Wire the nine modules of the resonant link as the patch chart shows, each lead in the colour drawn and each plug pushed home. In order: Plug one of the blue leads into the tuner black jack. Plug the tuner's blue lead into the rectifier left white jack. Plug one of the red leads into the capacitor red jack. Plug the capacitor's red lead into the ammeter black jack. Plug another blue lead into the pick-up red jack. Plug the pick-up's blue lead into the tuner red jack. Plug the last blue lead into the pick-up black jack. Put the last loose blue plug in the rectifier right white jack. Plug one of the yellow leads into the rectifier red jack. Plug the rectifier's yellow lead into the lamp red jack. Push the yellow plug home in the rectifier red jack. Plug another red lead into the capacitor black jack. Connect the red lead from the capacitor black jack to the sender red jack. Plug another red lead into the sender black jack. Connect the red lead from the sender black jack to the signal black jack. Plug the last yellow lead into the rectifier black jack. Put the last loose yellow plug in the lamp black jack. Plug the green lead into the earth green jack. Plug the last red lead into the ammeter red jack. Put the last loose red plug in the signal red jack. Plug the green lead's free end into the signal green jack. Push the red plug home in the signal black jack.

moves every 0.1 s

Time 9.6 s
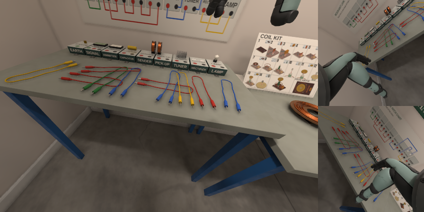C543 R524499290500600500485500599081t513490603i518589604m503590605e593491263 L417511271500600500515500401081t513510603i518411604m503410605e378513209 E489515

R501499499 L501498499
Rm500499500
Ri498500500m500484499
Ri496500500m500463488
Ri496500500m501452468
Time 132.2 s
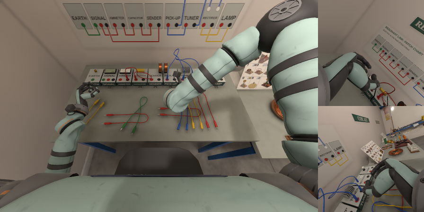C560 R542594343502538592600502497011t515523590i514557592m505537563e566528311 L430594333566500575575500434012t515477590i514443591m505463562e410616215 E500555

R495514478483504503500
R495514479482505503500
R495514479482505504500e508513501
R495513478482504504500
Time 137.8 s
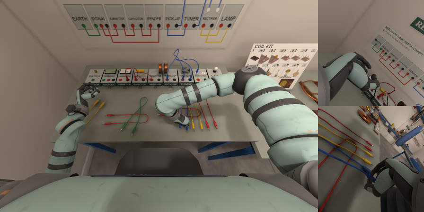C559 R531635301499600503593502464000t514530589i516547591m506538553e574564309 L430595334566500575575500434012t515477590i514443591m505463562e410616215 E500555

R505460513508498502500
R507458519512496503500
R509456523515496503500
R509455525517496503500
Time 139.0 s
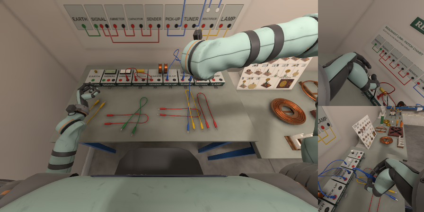C559 R541576333478572566594534495000t514530589i516547591m506538552e597526301 L430595334566500575575500434012t515477590i514443591m505463562e410616215 E500555

R504451509519500504500
R503450507518500504500
R503450507518500504500
R503450507519500504500e508489489
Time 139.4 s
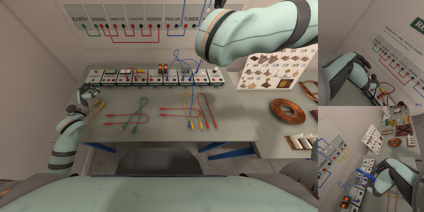C559 R542553338474549583592539506000t514530589i516547591m506538552e601516295 L430595334566500575575500434012t515477590i514443591m505463562e410616215 E500555

R503450507519500504500
R503451507519500504500
R503451507519500505500
R503452507518500505500
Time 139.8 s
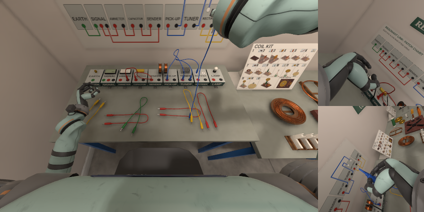C559 R543531342471522593589542517000t514530589i516547591m506538552e604512290 L430595334566500575575500434012t515477590i514443591m505463562e410616215 E500555

R503456506516500504500
R502467505513500502500
R501479503509500502500
R500489501
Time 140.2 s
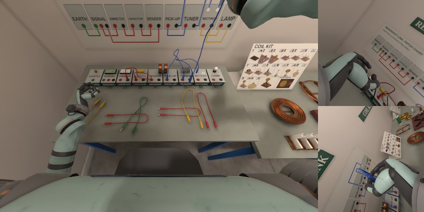C559 R544518344471506595588542524000t514530589i516547591m506538552e605511288 L430595334566500575575500434012t515477590i514443591m505463562e410616215 E500555

Rt505519489
R500499498501500500500
R501499498
hold
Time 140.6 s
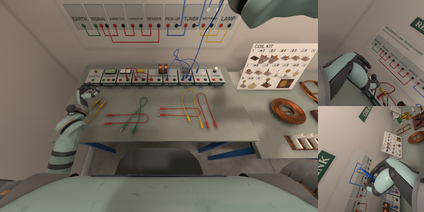C559 R544518344471505596588542524000t516530589i516547591m506538552e606511288 L430595334566500575575500434012t515477590i514443591m505463562e410616215 E500555

hold
hold
hold
hold
